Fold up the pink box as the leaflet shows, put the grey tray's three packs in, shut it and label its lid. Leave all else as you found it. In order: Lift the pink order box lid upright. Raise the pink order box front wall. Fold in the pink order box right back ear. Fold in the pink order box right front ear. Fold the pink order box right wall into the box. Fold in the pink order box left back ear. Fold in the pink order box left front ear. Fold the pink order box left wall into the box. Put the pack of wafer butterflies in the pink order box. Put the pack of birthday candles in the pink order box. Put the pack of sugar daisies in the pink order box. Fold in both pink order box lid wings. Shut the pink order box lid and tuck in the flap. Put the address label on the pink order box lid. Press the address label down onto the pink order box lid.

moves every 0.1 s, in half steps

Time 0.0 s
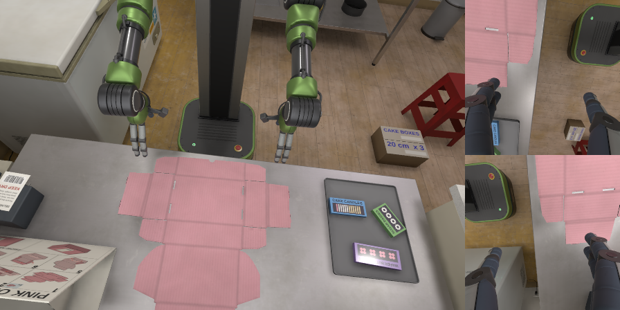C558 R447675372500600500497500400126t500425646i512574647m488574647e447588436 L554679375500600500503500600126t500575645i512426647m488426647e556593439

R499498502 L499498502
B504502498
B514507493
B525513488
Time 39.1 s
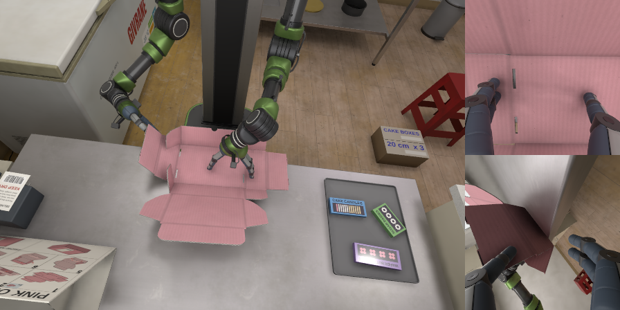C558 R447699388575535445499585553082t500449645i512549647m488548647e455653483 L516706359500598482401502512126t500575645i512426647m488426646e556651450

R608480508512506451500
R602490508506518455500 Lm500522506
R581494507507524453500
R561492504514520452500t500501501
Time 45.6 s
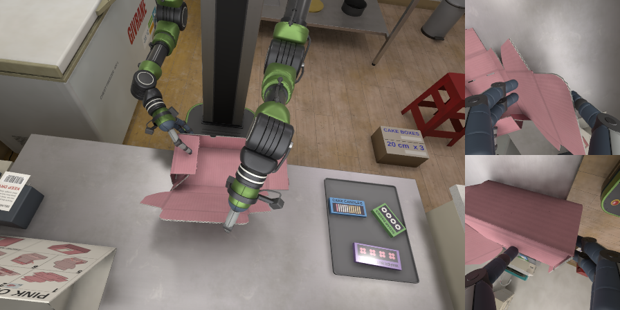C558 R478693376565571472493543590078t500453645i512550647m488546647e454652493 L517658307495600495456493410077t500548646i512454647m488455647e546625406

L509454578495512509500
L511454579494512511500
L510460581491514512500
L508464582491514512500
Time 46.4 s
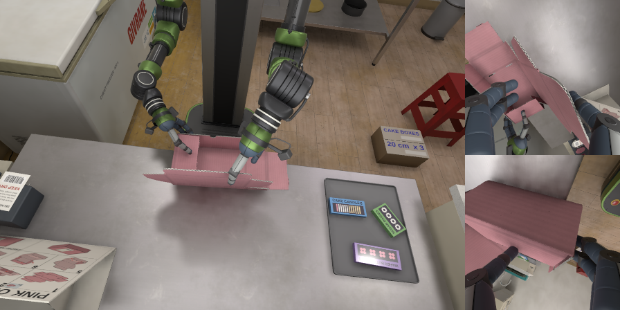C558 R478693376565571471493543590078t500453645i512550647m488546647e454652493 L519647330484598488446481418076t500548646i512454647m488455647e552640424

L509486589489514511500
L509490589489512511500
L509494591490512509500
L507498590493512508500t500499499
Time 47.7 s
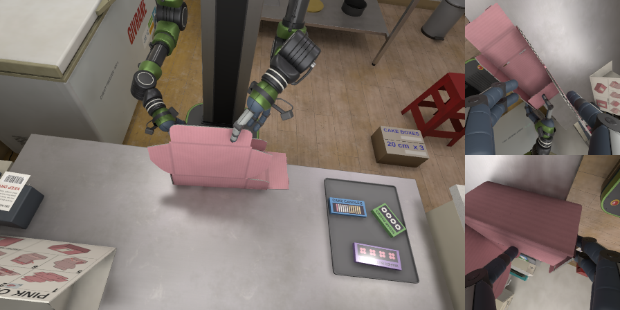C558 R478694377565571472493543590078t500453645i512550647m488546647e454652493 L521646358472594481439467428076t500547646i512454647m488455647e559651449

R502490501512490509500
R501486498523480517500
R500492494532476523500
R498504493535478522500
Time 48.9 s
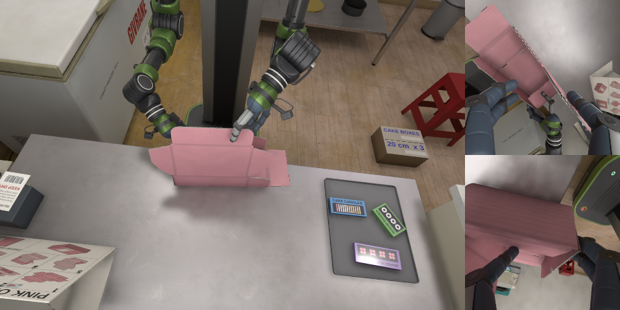C558 R478694376556583496475522594076t500454645i512549647m488546647e452653481 L521646358472594481439467428076t500547646i512454647m488455647e559651449

R493504508485472546500t500496501i500502500m500504500 L500498494
R490504509478462564500t500494501i500503500m500505500 L501498492
R490506509474456574500m500505500 L502498490
R489506511474454576500t500497500 L502498490t500499499
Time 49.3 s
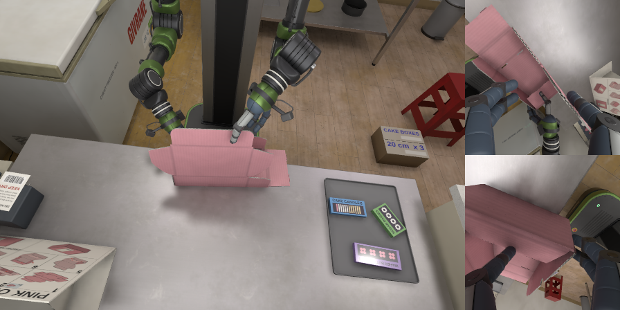C558 R476695377532594494454521586086t500447646i512551647m488550647e452653481 L521646356472594481439467428076t500547646i512454647m488455647e558650448

R488506510474450574500 L500500489
R482506497478434558500 L500500489
R477504483485414539500t500504500i500498500m500498500 L500500489t500500501
R477502464492394527500m500497500 Lt500500501
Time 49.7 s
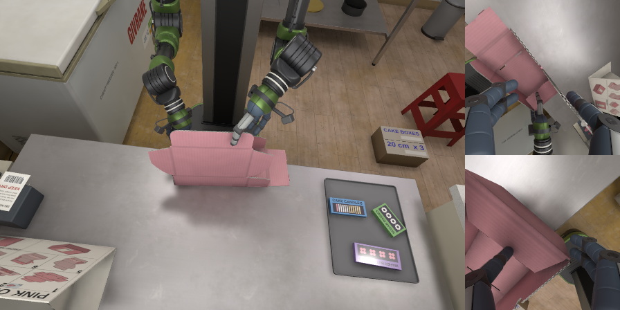C558 R473696377503599487423511563089t500445645i512551647m488551647e452653481 L521646354472594481439467428076t500547645i512454647m488455647e558650447

R483500455497382520500t500512500i500492500m500491500
R492498454498390516500t500521499i500484499m500484499
R501496462500410513500t500524498i500482499m500482499
R507496477500442506500i500486499m500486499
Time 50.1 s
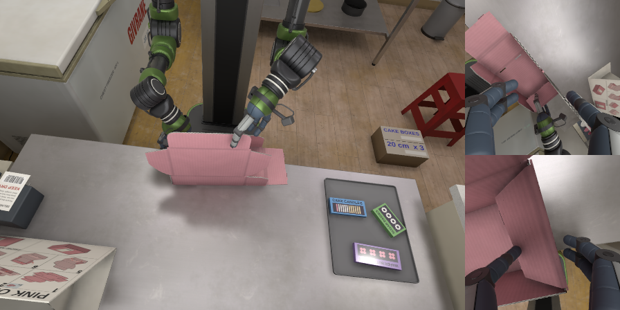C558 R471696370501599486401502511059t500462645i512538646m488537646e452652466 L521646353472594481439467428076t500547646i512454647m488455647e558650446

R511496489t500496501i500503501m500504501
R512498496t500490502i500507501m500507501
R511500500t500490502i500505501m500505501
R510502502i500501500m500501500
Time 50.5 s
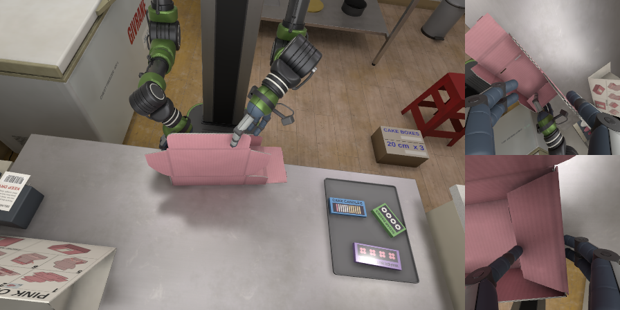C558 R473696368502599486400501498064t500459646i512539647m488540647e453652462 L521646354472594481439467428076t500547646i512454647m488455647e558650446

R510504502t500503500i500496500m500495500
R506512502
R499522502t500508500i500500499m500500499
R493532502t500504499i500496499m500496499
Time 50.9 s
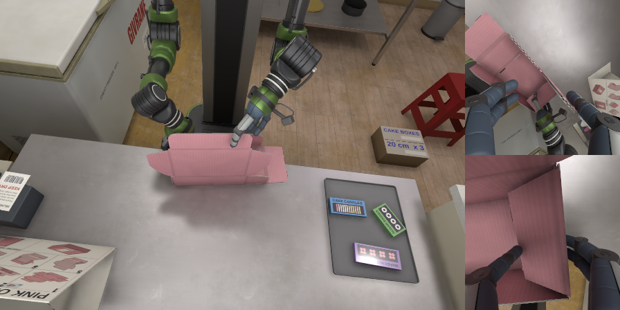C558 R474697368501599486400501498062t500459646i512538647m488539647e453652462 L521646354472594481439467428076t500547646i512454647m488455647e558650446

R489534502t500513497i500490498m500489498
R489526502t500505498i500493499m500493499
R493516502t500504500i500495500m500494500
Rt500504500i500495500m500494500
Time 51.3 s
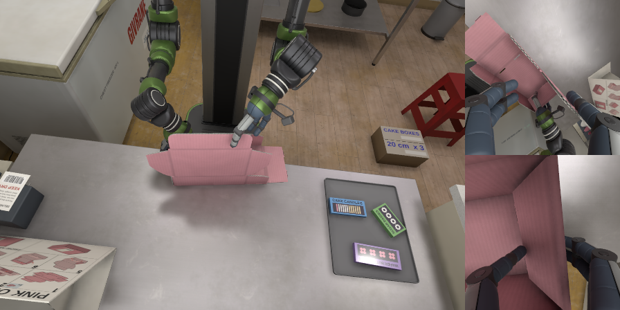C558 R472701368502599486400501498050t500466644i512533646m488534646e452652462 L521646354472594481439467428076t500547646i512454647m488455647e558650446

R497502501t500505500i500495500
R495502502t500505500i500495500m500494500
Rt500506500i500494500m500494500
R493500502t500507499i500493499m500493499
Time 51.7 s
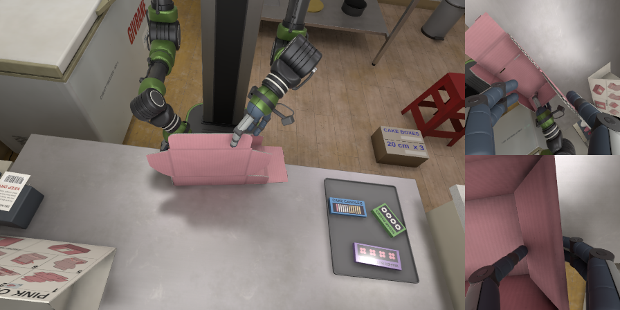C558 R471702368501599486400501498044t500469645i512530646m488531646e452652462 L521646354472594481439467428076t500547646i512454647m488455647e558650446

Rt500509498i500493499m500492499
R493500502t500509498i500492499m500491499
Rt500509498i500492499m500491499
R495500502t500509498i500491498m500491498
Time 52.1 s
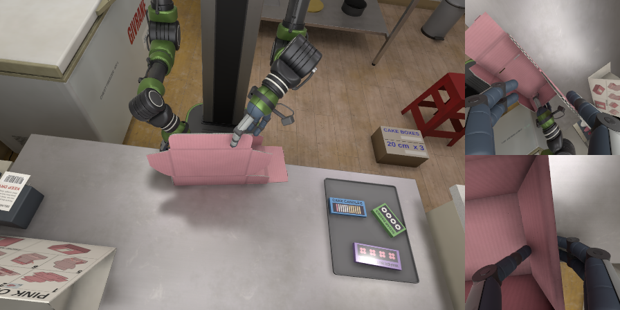C558 R470702368501599486400501498033t500475644i512524646m488525646e452652462 L521646354472594481439467428076t500547646i512454647m488455647e558650446

R496498500t500509498i500491498m500491498
R493498502t500509498i500491498m500491498
Rt500509498i500491498m500491498
Rt500510498i500491498m500491498
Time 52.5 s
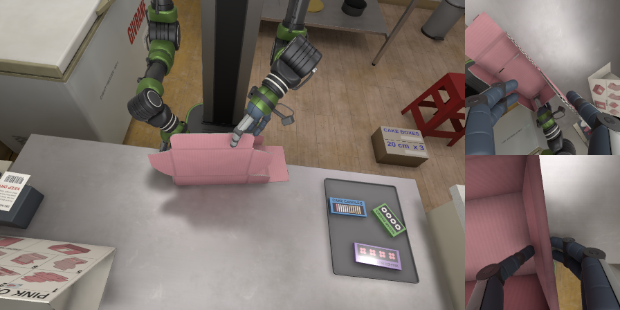C558 R470702368501599486400501498022t500480643i512518645m488520645e452652462 L521646354472594481439467428076t500547646i512454647m488455647e558650446

R497496501t500510497i500491498m500491498
R499496502t500512497i500491498m500490498
Rt500513496i500489497m500489497
R499496502t500514495i500488496m500488496
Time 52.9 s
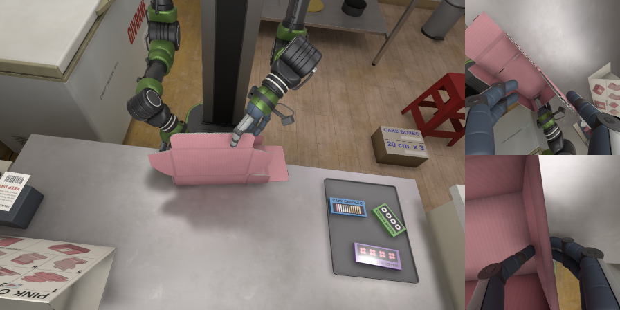C558 R469702368501599486400501498019t500482644i512517645m488519646e452652462 L521646354472594481439467428076t500547646i512454647m488455647e558650446

R501494503t500515495i500487496m500487496
hold
Rt500516494i500486495m500486495
Rt500517493i500485494m500484494
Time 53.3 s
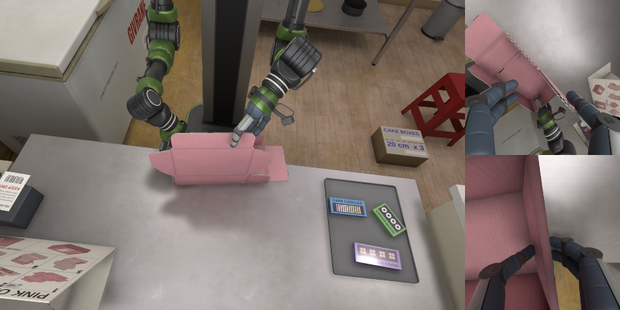C558 R469701368501599486400501498019t500482644i512517646m488518646e452652462 L521646354472594481439467428076t500547646i512454647m488455647e558650446

Rt500518492i500484494
hold
Rt500520492i500483494m500483494
hold
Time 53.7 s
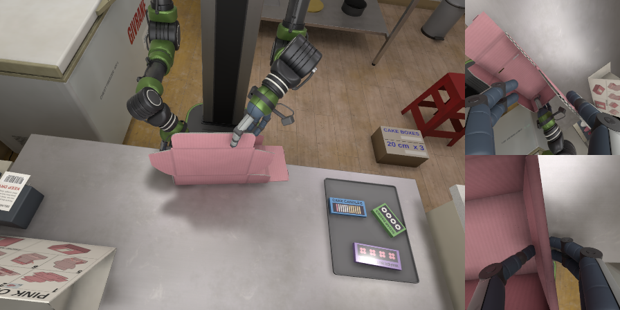C558 R469701368501599486400501498018t500482644i512516645m488518646e452652462 L521646354472594481439467428076t500547646i512454647m488455647e558650446

Rt500521491i500482493m500481493
hold
hold
R499498502
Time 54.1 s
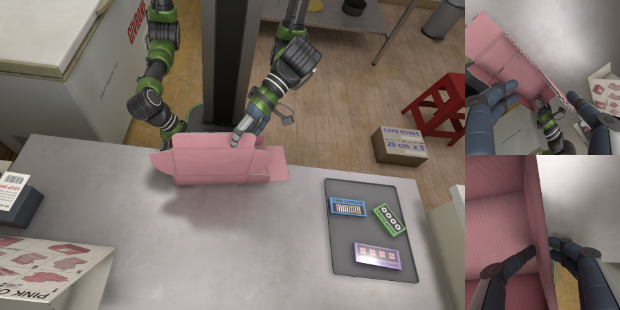C558 R469701368501599486400501498016t500483644i512515645m488517646e452652462 L521646354472594481439467428076t500547646i512454647m488455647e558650446

R499496502
Rt500520491i500482492m500482492
hold
hold
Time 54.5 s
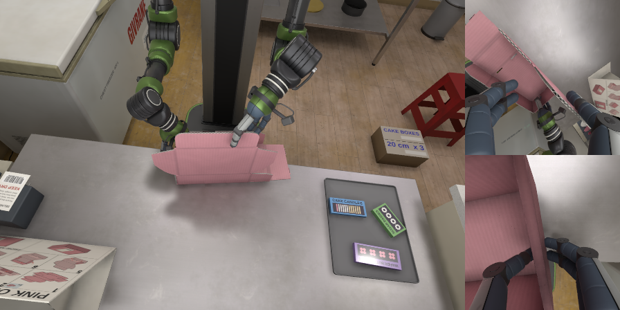C558 R469701368501599486400501498004t500489642i512509643m488511644e452652462 L521646354472594481439467428076t500547646i512454647m488455647e558650446

hold
hold
R499506502
R501512503
R501518503
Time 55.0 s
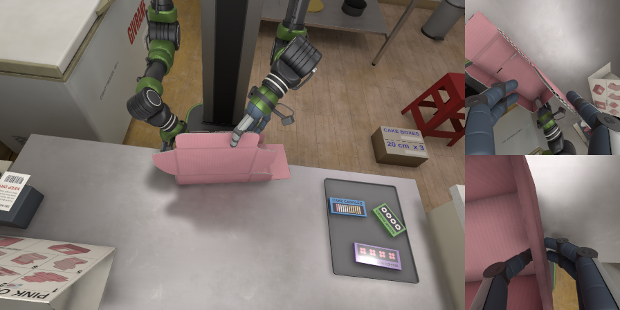C558 R469701368501599486400501498004t500489642i512509643m488511644e452652462 L521646354472594481439467428076t500547646i512454647m488455647e558650446

R501520503
R499522502
R499524504
Rt500515494i500486494m500486495
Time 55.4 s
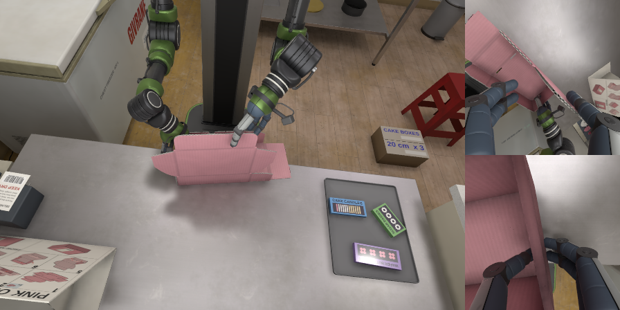C558 R469703368501599486400501498003t500489642i512509643m488511643e452652462 L521646354472594481439467428076t500547646i512454647m488455647e558650446

Rt500517491i500487495
hold
hold
R499520504
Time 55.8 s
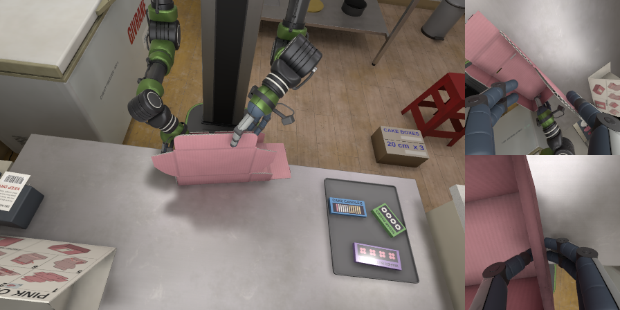C558 R469704368501599485400501498003t500490641i512509643m488511644e452652462 L521646354472594481439467428076t500547646i512454647m488455647e558650446

hold
hold
R499512504 L500486487
R499508504 L505472474
